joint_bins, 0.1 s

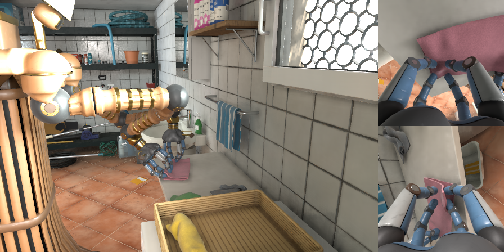R joints -2 92 -123 119 56 -102 16, 534 31 36, 62 -34 -70, -17 82 -55, 30, tips 0 -25 179, 25 0 179, 0 25 179, -25 0 179. L joints 51 57 -83 112 61 -107 157, 619 209 33, 0 0 -100, 23 -97 0, 36, tips 0 28 179, 28 0 179, 0 -28 179, -27 0 178. Torso joints 278. Base. Camera 253 -1242 611, 29 92 -25, 95 -30 -1

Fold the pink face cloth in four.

126 128 129 130 130 125 131 40 128 128 128 128 128 128 128 128 128 128 128 128 127 132 127 128 132 129 130 47 128 128 128 128 128 128 128 128 128 128 128 128 127 128 128 128
